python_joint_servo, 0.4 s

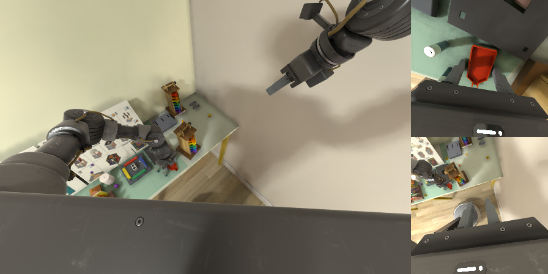R joints 128 42 -92 133 -71 15 148, 446 -175 552, 33 29 -90, 66 -75 0, 26. L joints 62 29 -114 92 -53 -26 26, 408 228 12, 1 0 -100, 83 -55 0, 62. Torso joints 917. Base. Camera 119 3 799, 53 3 -85, 5 -100 0
right.servo_j([2.237, 0.735, -1.610, 2.323, -1.232, 0.269, 2.575])
right.gripper.move(0.026)
left.servo_j([1.087, 0.509, -1.983, 1.606, -0.920, -0.447, 0.455])
left.gripper.move(0.062)
torso.move(0.917)
base.move(0.000, 0.000, 0.000)

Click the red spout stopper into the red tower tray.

right.servo_j([2.237, 0.734, -1.609, 2.323, -1.232, 0.270, 2.576])
left.servo_j([1.119, 0.540, -1.962, 1.669, -0.957, -0.453, 0.508])
left.gripper.move(0.027)
